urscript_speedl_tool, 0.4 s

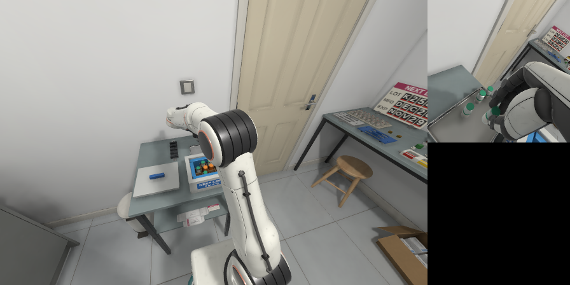R -67 575 692, 2 99 15, 82 -10 57, 11, tips 21 49 176, 34 82 178, 9 80 178, -14 57 85, -30 57 77. Base. Camera 710, 0 65 76, 100 0 0

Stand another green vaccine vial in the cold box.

speedl(in_tool([-0.192, -0.053, -0.129, 0.14, 0.01, 0.01]), a=5)
rq_move(255)
set_thumb([0.000, 0.005, -0.001])
set_index([0.000, -0.003, -0.001])
set_middle([0.000, -0.003, 0.000])
set_ring([-0.001, 0.001, -0.006])
set_little([-0.001, 0.003, -0.007])
set_base([0.000, 0.000, 0.000])
